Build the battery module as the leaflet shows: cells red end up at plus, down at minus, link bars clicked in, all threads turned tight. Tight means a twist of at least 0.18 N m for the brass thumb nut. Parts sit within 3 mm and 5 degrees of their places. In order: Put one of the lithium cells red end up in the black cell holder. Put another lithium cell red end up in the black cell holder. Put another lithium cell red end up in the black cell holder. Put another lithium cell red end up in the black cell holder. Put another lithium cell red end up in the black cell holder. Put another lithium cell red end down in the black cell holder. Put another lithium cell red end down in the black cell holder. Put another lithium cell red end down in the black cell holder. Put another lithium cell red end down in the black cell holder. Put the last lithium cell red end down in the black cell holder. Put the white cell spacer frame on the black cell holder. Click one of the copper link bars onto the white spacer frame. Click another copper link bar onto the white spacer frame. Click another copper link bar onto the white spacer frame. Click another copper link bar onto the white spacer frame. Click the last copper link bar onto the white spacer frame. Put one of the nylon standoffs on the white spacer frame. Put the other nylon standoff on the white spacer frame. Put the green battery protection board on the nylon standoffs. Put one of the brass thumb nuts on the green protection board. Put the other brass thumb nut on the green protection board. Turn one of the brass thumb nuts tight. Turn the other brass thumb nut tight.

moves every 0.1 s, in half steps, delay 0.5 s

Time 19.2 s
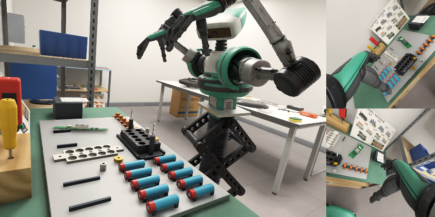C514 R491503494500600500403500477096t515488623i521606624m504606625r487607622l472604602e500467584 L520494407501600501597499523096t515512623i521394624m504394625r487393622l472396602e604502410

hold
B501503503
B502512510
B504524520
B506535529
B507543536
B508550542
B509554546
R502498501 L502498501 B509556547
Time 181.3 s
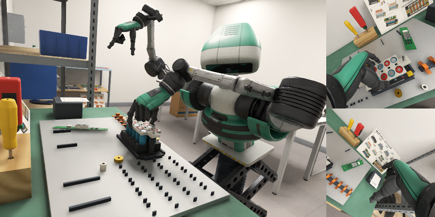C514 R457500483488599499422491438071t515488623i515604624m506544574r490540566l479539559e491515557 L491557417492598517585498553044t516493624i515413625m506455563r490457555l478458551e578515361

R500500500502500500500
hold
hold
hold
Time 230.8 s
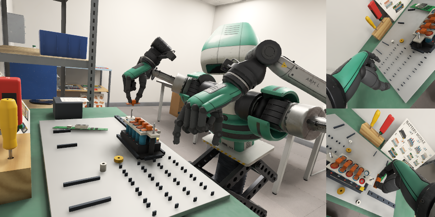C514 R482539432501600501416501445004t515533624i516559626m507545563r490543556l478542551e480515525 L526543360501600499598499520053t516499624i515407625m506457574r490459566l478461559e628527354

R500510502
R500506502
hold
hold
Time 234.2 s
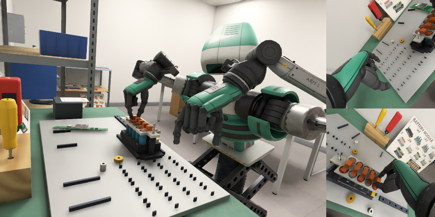C514 R484553428501600498415500447004t515532625i516558626m507545563r490543556l478542551e478521523 L526543360501600499598499520053t516499625i515407625m506457574r490459566l478461559e628527354

Rt500493500i499511500r500499502l500500503
R500502500t500493500i499511499m500499507r500498506l500499504
Ri499509499m500499504r500499504l501497504
R500498500t500496500m499499507r500499507l501498504
R500482500t499500500m499500506r500499506l501499505
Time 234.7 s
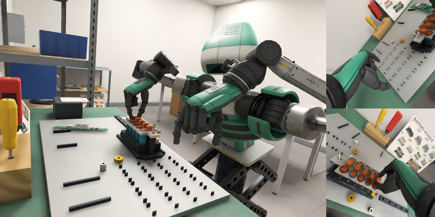C514 R484553428501600498415500447008t515529625i516560626m507545563r490543556l478542551e478521523 L526543360501600499598499520053t516499625i515407625m506457574r490459566l478461559e628527354

R501462504t499502500i500498501
R511454520502506500500t500503500l500500502
R524460539502514501500
R539484564502522501500t501506499i501494499r500500499e507478529
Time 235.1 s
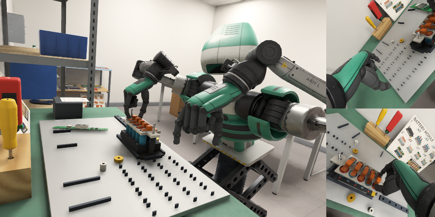C514 R484553428501600498415500447019t515524624i515571625m507544568r490541561l478539556e478521523 L526543360501600499598499520053t516499625i515407625m506457574r490459566l478461559e628527354

R545514581504528499500t502520495i503481495m500500498r500500497l500501498e508486539
R542540576504526499500t500504499i500495499m500500501r500500499l501500500e510490539
R533558558504522499500t499495501i499503501m500500501r500500501e505496530
R518568532e498512517
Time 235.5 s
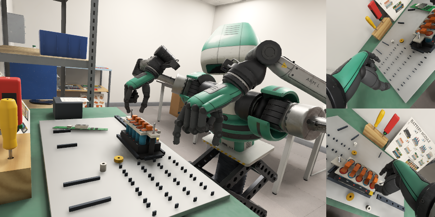C514 R486545431501600499413500450018t515525624i515571626m506544574r490540566l479539560e479518523 L526543360501600499598499520053t516499625i515407625m506457574r490459566l478461559e628527354

R507566513502504500500e497520505
R503558503
R500544502
R500526500
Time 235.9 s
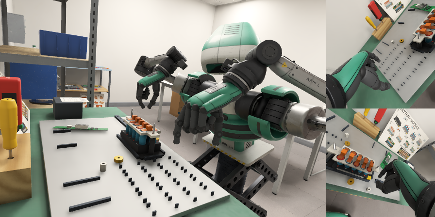C514 R494550446500600500406500467001t516535622i516560623m506543573r490540565l479539559e481515532 L526544360501600499598499520053t516499624i515407625m506457574r490459566l478461559e628527354

R500514500
hold
hold
hold
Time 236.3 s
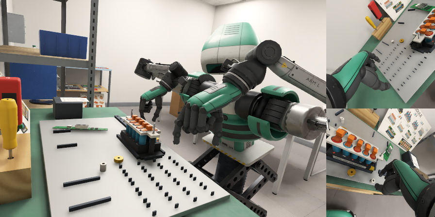C514 R496563449501600501405501470014t515526624i515567625m506544574r490540566l479539560e480520532 L526543360501600499598499520053t516499625i515407625m506457574r490459566l478461559e628527354

R501508496
R500516494499500502500
R501520496
R501518498
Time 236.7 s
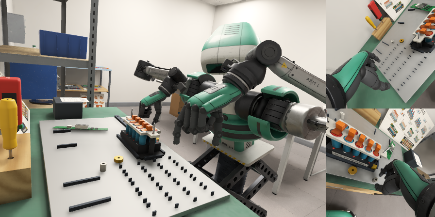C514 R496566449501600501405501470014t515526624i515567625m506544574r490540566l479539560e480521532 L526544360501600499598499520053t516499625i515407625m506457574r490459566l478461559e628527354

R500514500
R500510500
R500506500
hold
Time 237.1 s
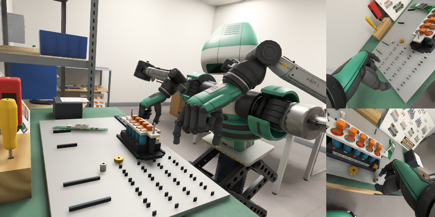C514 R496569448500600501405500470014t515526624i515567625m506544574r490540566l479539560e479522531 L526544360501600499598499520053t516499625i515407625m506457574r490459566l478461559e628527354

hold
hold
Rt500505500i500496500
hold
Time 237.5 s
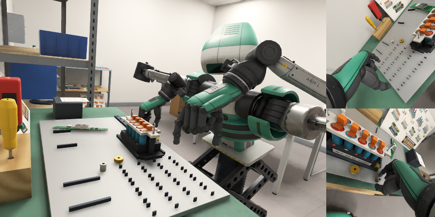C514 R496571448500600500405500470014t515526624i515567625m506544574r490540566l479539560e479523531 L526543360501600499598499520053t516499624i515407625m506457574r490459566l478461559e628527354

Rt500505500i500496500
Rt500504500i500495500
Rt500504500
Rt500504500i500495500
Rt500502500
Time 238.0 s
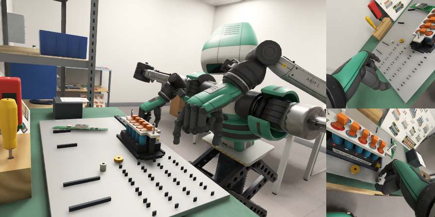C514 R496572448500600500405500470010t515529624i515565625m506544574r490540566l479539560e479523531 L526544360501600499598499520053t516499625i515407625m506457574r490459566l478461559e628527354

Rt501503499i501496499m500500499r500500499l500500499
Rt501508497i501492497m500500497r500500497l500500498
Rt501510496i501490496l500500497
R500498502498502500500t501511497i502490497m500500497r500500497
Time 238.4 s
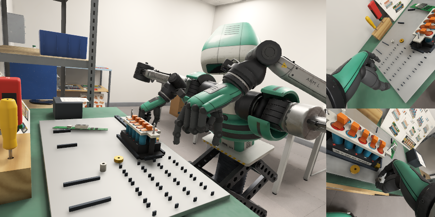C514 R496572448500600500405500470004t515533625i515561626m506544574r490540566l479539560e479523531 L526544360501600499598499520053t516499625i515407625m506457574r490459566l478461559e628527354

R500494502m500500497r500500497l501501497
R500480500m500500497r500500497
R500460500m500500497r500500497l501501498
R495440497500498500500m500500497r500500497l500500498e507474502
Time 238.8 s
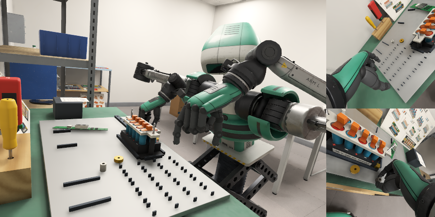C514 R496572448500600500405500470003t515534624i516559625m506544572r490540564l479539558e479523531 L526544360501600499598499520053t516499625i515407625m506457574r490459566l478461559e628527354

R489422490500494500500e509466502
R476414477500488500500m500500497r500501497l500500498e511468501
R457420459499478502500
R449432451499474502500m500500497l500501498
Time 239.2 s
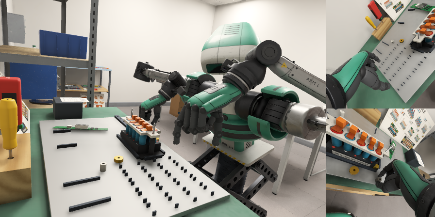C514 R496567448500600500404499471002t515534624i517559626m506544569r490540561l479540555e479522531 L526544360501600499598499520053t516499625i515407625m506457574r490459566l478461559e628527354

R450446455499476502500
R458464463499480502500m500501498r499501499
R470488472499486502500
R483502484499492502500
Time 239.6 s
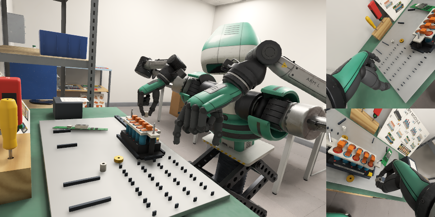C514 R490550443499600499408499462002t515534624i517559626m506544565r491541557l479540553e481515531 L526543360501600499598499520053t516499625i515407625m506457574r490459566l478461559e628527354

R494506493t502510497r500502499l500501499
R500506500
R500506502
hold
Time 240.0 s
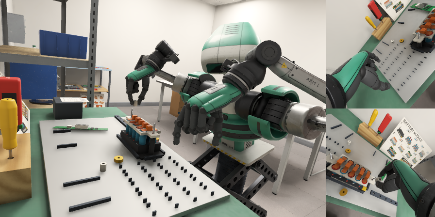C514 R481542435498600499414498448003t515534624i517559626m506545563r490542556l479541551e481515528 L526544360501600499598499520053t516499625i515407625m506457574r490459566l478461559e628527354

hold
hold
hold
R502504501
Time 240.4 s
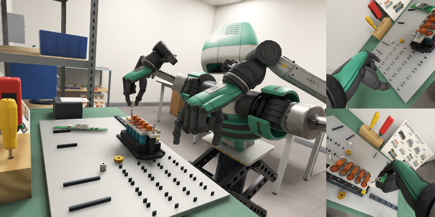C514 R480543434497600498415497447003t515534624i517559626m506545563r490543556l478542551e480516528 L526544360501600499598499520053t516499625i515407625m506457574r490459566l478461559e628527354

R502506501
R502506501
R500504502
R500506500
R500506500
R500508500
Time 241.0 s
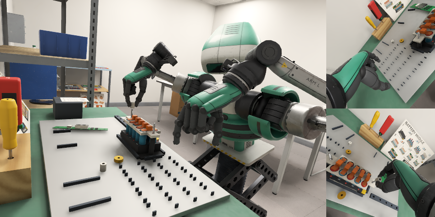C514 R481544434497600498415497447003t515534624i517559626m506545563r490543556l478542550e480516529 L526544360501600499598499520053t516499625i515407625m506457574r490459566l478461559e628527354

R500508500
R500510500
R500510502
R502510501
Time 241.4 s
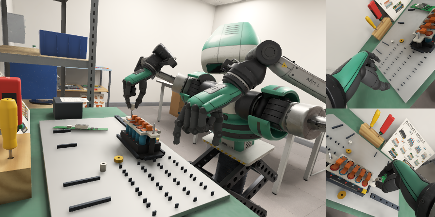C514 R481546434497600498415497447003t515534624i517559626m506545563r490543556l478542550e480517529 L526544360501600499598499520053t516499624i515407625m506457574r490459566l478461559e628527354

R502508500
R500508500
R500510500e501496504
R500510500
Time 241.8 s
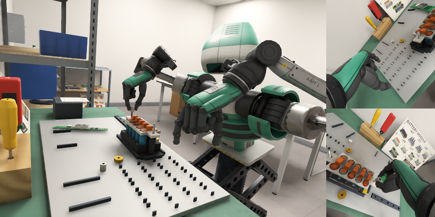C514 R481548434497600498415497447003t515534624i517559626m506545563r490543556l478542550e480518529 L526544360501600499598499520053t516499625i515407625m506457574r490459566l478461559e628527354

R500510500
R500508500
R500510502
R500508502
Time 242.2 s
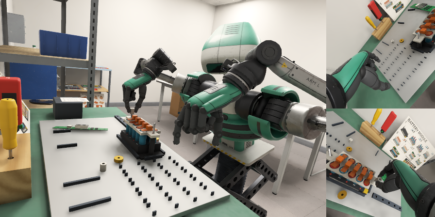C514 R481550434497600498415497447003t515534624i517559626m506545563r490543556l478542550e480518530 L526544360501600499598499520053t516499625i515407625m506457574r490459566l478461559e628527354

R500506500
R500504500
hold
hold
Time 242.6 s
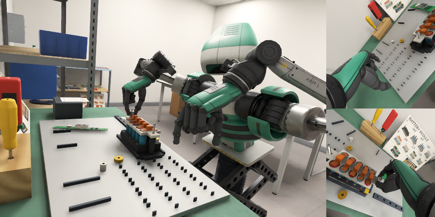C514 R481552434497600498415497447003t515534624i517559626m506545563r490543556l478542550e480519530 L526543360501600499598499520053t516499625i515407625m506457574r490459566l478461559e628527354

Rt501505499i500495499 L477508506500496500500t500495500i500506500
Rt500499500i500499500 L451518510500490500500t500489500i500511500
Ri500501500 L430524516500488500500t500488500i500512500
Rt500498500i500501500 L420528518500486500500t499489500i499512500
Rt500498500i500502500 L410532520500484500500t499490500i499512500
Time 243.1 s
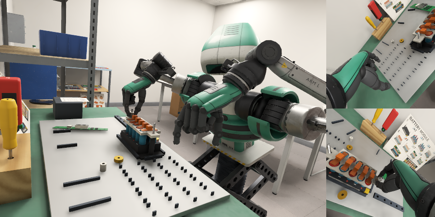C514 R481553434497600498415497447003t515534624i517559626m506545563r490543556l478542550e480519530 L526543360501600499598499520053t516499625i515407625m506457574r490459566l478461559e628527354

Rt500497500i500503500 L404534522500482502500t500491500i500512500e414480501
Rt500495500i499506500m500498503r500498504l500499503 L403532522500482502500t500491500i500506500e409480508
Rm500499504 L404532522499482502500t500496500
Rm500499508r500498507l501498506 L411534522499482502500t501488497i502515496m500500499r500500499l501500499
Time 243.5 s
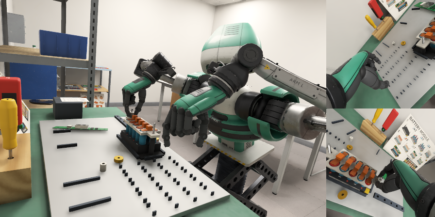C514 R481553434497600498415497447005t515533624i516560626m506545563r490543556l478542550e480519530 L515548363501600500596499527037t516489625i515418625m506457574r490459566l478461559e615525352

R500496500m500501505r500500504l500499503 L418530518500484502500t500499500i500503500m500499500r500501500l501500500
R498482507500498500500i500500499m500500503r500500504 L428526516500486500500t500493499i501507499
R492470516502496500500m500500502r500500502l500500502 L441524513500488500500t502478493i503519493m500500498r500500498l500499498
R478470536501490498500m500500502r500500502 L461524510499492502500t500497500i500502500m500501500r499500500l500500501
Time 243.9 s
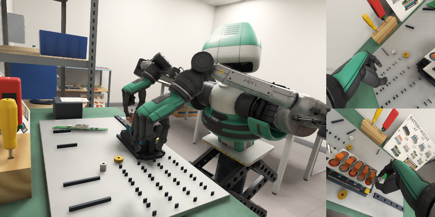C514 R481553434497600498415497447011t515529624i516565626m506544564r490542557l478541552e480518530 L494555367502600500592498539020t515478625i515429626m506457574r490459566l478461559e595522354

R465476556501486498500m500500502r500500502 L477526506499496502500t499507502i498491502m500500501l500500501
R454478573501482498500m500500502l500500502 L490520502r500500501
R449478583502478500500m500500502r500499501 L498512500
R446476588502476500500r500499501l501500501
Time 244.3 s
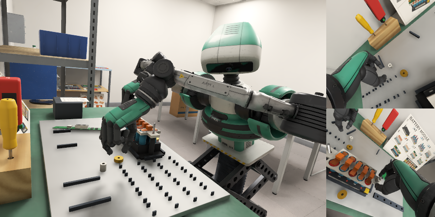C514 R480551435497600499416497446013t515527624i516567625m506544570r490541563l478540556e480518532 L477562371502600500587498550011t515472624i516437624m506456574r490460566l479461559e579522359

R448476587501478498500 Li500499500
R450478581501480498500l501499501
R456484571502482500500
R465498556502484500500
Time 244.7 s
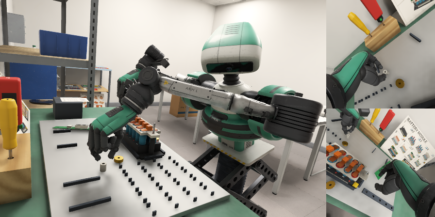C514 R472546448499600500422499437013t515527624i516567625m506544573r490541565l478540558e485522549 L473566372501600500585499552013t515473624i515434625m506456575r490460566l479461560e576524360

R473508542502488500500
R487508522
hold
R500500500500500500500
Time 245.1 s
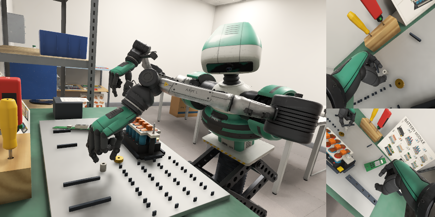C514 R461541466500600500434500425013t515527624i516567625m506544574r490540566l479539560e492527562 L473567372501600500585499552015t515475625i515433625m506456575r490460566l479461560e576524360

hold
hold
L500508500
L500516500
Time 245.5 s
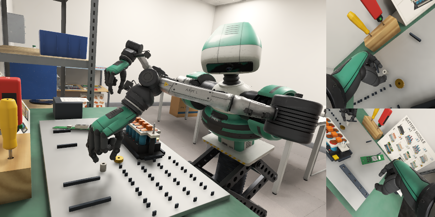C514 R456542474500600501439501421013t515527624i516567625m506544574r490540566l479539560e495529566 L473567372501600500585499552016t515475625i515433625m506456575r490460566l479461560e576524360

L500520500
L500520500e498498500
L500516500e500498500
L500510502
hold
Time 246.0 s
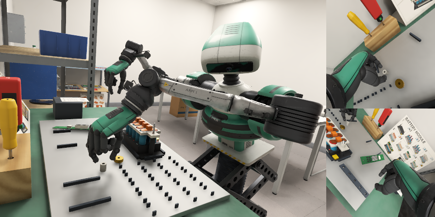C514 R456542474500600501439501421013t515527624i516567625m507544574r490540566l479539560e495529566 L473568372501600500585499552016t515475625i515433625m506456575r490460566l479461560e576525360

hold
hold
Lt500493499i500504500
hold
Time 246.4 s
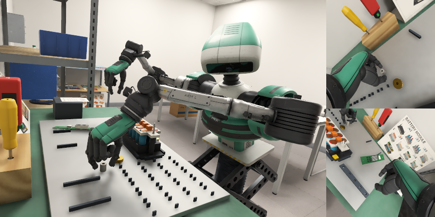C514 R456542474500600501439501421013t515527624i516567625m506544574r490540566l479539560e495529566 L473572372501600500585499552016t515475625i515433625m506456575r490460566l479461560e576525360

Lt500494500i500504500
Lt500497500i500505500
Lt500497500
Lt500496500i500505500
Lt501500500i500501500
